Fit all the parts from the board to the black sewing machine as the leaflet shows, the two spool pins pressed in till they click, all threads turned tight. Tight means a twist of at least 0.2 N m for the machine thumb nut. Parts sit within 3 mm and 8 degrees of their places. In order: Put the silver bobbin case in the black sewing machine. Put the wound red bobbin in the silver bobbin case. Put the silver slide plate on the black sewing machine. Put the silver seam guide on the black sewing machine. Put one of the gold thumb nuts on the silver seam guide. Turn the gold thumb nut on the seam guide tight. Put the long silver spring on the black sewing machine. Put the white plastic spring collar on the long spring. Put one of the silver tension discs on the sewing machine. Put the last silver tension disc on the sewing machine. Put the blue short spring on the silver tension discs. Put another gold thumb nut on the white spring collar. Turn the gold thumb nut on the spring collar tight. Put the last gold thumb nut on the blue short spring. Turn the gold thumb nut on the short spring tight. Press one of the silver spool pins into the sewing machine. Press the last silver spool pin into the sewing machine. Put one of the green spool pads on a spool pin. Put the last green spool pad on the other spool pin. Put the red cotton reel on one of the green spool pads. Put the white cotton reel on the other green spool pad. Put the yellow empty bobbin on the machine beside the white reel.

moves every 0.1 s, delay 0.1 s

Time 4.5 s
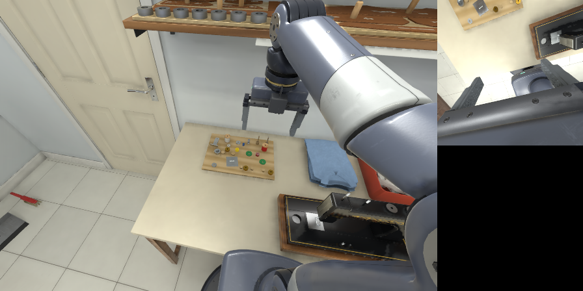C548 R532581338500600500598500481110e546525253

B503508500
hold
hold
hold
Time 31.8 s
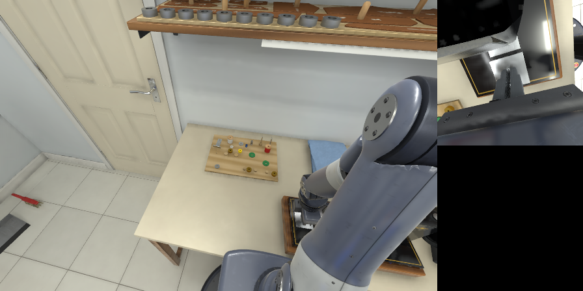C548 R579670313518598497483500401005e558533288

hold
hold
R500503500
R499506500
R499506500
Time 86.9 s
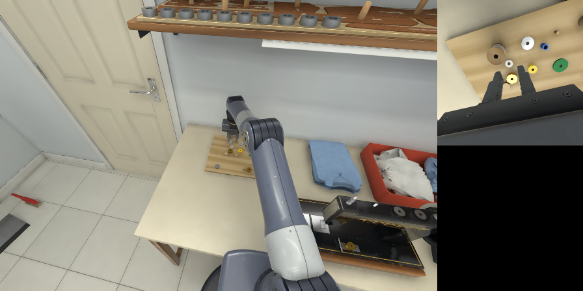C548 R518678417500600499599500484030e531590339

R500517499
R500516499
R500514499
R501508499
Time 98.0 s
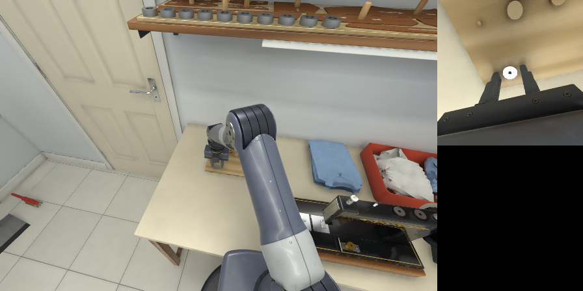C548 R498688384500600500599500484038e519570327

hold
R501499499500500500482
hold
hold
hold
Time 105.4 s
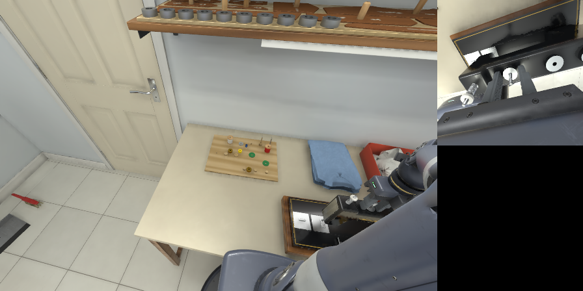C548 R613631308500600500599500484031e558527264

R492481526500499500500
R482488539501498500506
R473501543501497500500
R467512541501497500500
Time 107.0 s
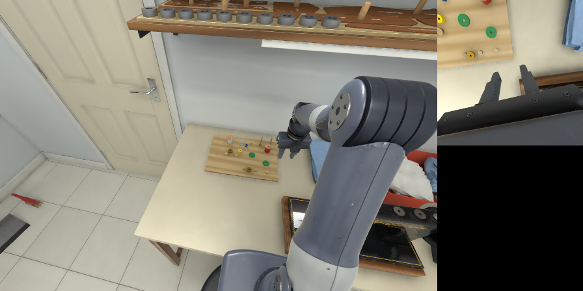C548 R568650372500600505600500498037e555540303

R471520542501497500500
R471520542501497500500
R470520542502498500500
R471520541502498501500
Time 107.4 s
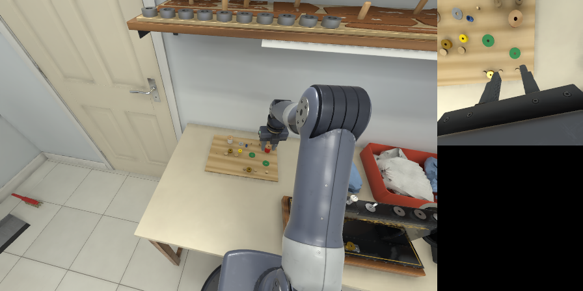C548 R555659390500600506600500503037e549552318

R470521542502497501500
R471520542502497500500
R471519541502497500500
R473518539502497500500
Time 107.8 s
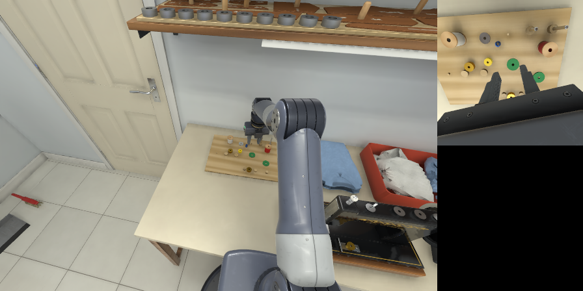C548 R542668409500600508600500506037e543568330

R478515531
R484511522501499501500
R492505512
hold
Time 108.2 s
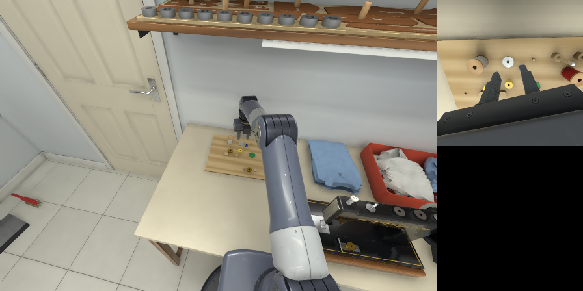C548 R532675422499600509600500509037e538585338

hold
hold
hold
hold
R501498498
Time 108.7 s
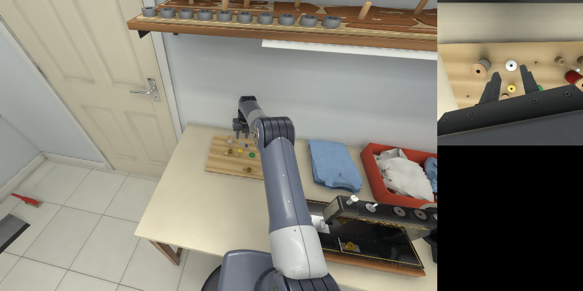C548 R531676424499600509600500510037e538587339

hold
R501498498
hold
R501499499
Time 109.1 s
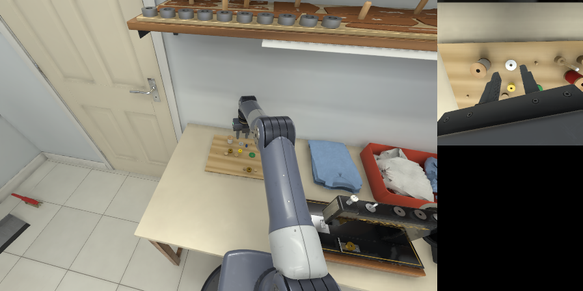C548 R531676423499600510600500510037e538586339

hold
R501504499
R501513499
R501519499501499499500
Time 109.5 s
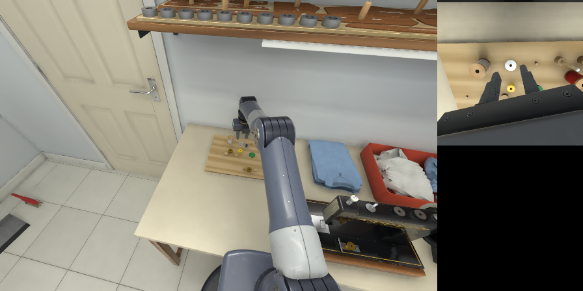C548 R531678423499600509600500510037e538588339

R501519499
R500517499500500500500
R501516499
R501512499
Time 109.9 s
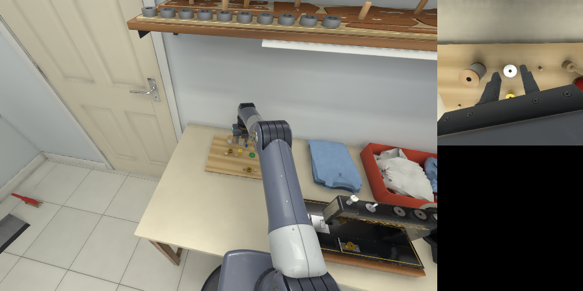C548 R531686423499600510599500510037e538591340

R501505499
hold
hold
R500499499500500500482
hold
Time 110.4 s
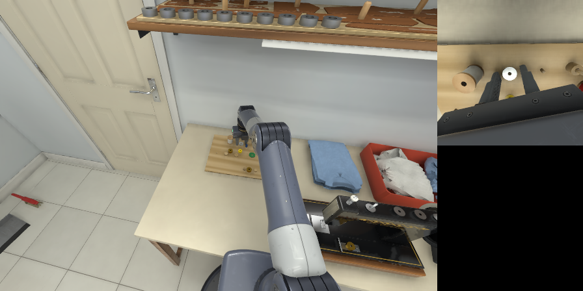C548 R531688423499600510599500510037e538593341

hold
hold
R501497499
R502487498
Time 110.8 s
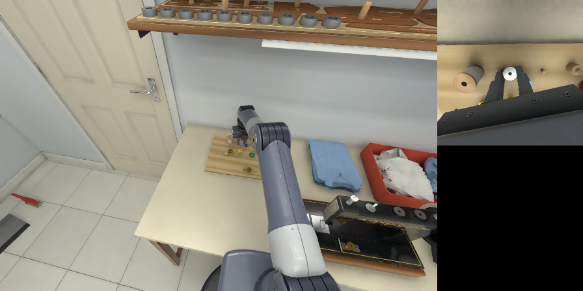C548 R531688423499600510599500510024e538593341

R504476494
R513473481500501500500
R523475467500502500500
R528476460500503500500
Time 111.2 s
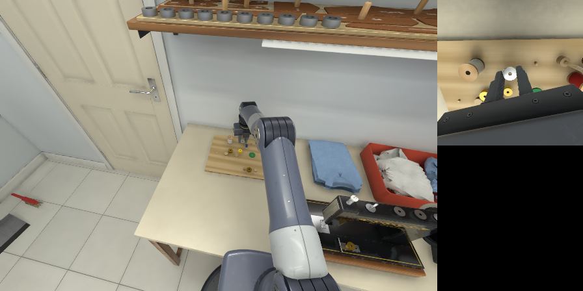C548 R534680420500600510600499510024e539584338

R528477459500503500500
R529477459500502500500
R528477459499502500500
R528478459499503500500
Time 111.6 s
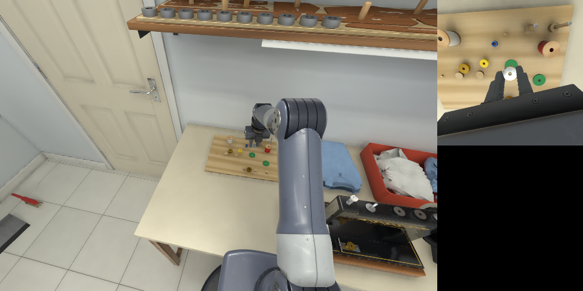C548 R546670403500599511600500506024e546563327

R529477459499503500500
R528477459499503500500
R528477459500502500500
R529477459500502500500
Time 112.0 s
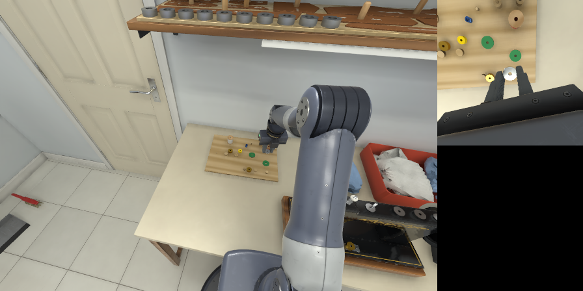C548 R560660383500599510600500501024e552546310

R529477459499503500500
R529477459499503500500
R528477459500502500500
R528478460500502500500
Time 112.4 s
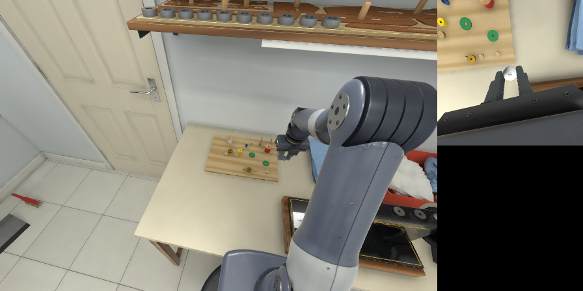C548 R572650366500599510600500497024e556536295

R529477459499503499500
R528477460499503499500
R529476460499503500500
R530476461499503500500
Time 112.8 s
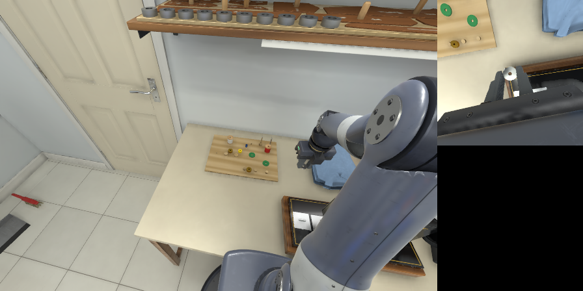C548 R584640349501599510600500494024e557530279

R530476462500503500500
R530475462500502500500
R531474462499502499500
R531474465499503499500
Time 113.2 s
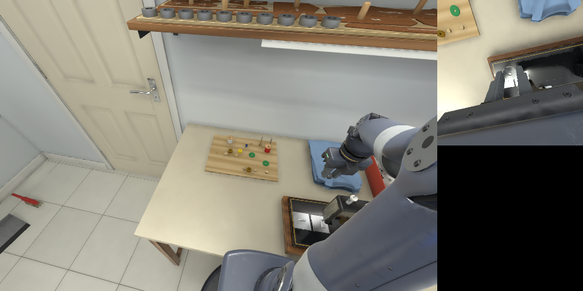C548 R596631334501599511600500490024e555527269

R530474465499503500500
R528476463499503500500
R524481462
R517488468500502500500
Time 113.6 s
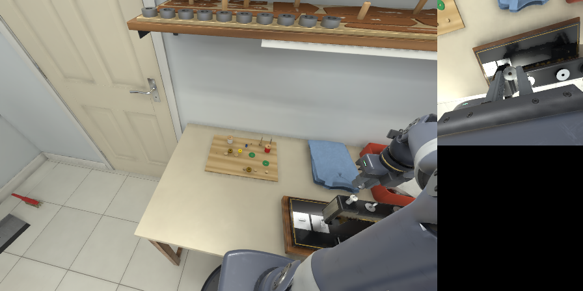C548 R610619317502600510599500486024e551525259

R509496478
R504500487
R502501493
R501500497
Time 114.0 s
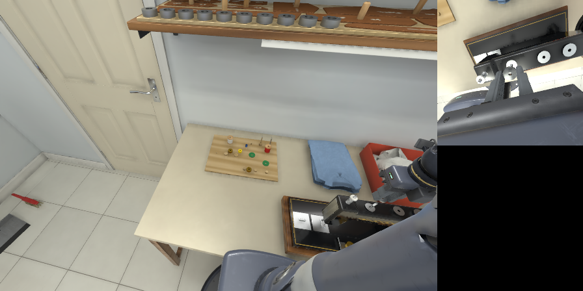C548 R613617308502599510599500484024e549525257

hold
hold
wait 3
R500501501
hold
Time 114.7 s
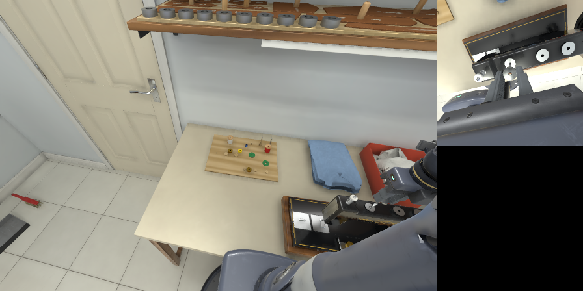C548 R614617308502600510599500484024e549525257

hold
R499500500
hold
R500500500
R500504500500501500500
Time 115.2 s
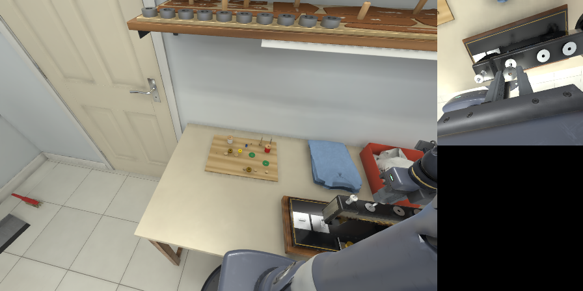C548 R613618308502600510599500484024e549525257

R500509499
R500510499
R500508500499500500500
R500506500
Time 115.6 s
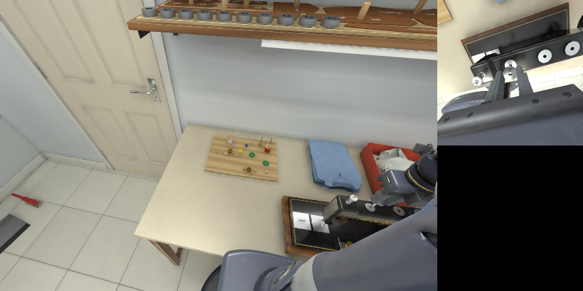C548 R613621308502600510599500484024e551525258

R500505500
R500504500
R500505501
R500508501
